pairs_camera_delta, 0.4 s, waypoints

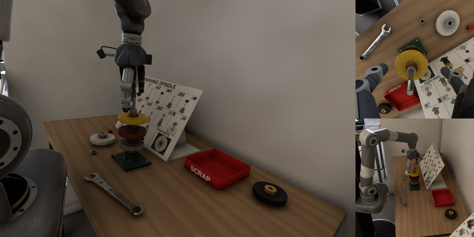R -162 -63 686, -11 95 29, -9 -30 95, 117, tips 0 -71 176, 30 125 157, 0 69 178, -30 125 157. Camera 374, 11 -95 -28

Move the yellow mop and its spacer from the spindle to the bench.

position x=+13 y=+47 z=+10 rotation rx=-1.3 ry=+4.0 rz=+1.0 grip=+1 thumb thumb_x=+0 thumb_y=+0 thumb_z=+0 index index_x=+0 index_y=-1 index_z=+1 middle middle_x=+0 middle_y=+0 middle_z=+0 ring ring_x=+0 ring_y=+1 ring_z=+0
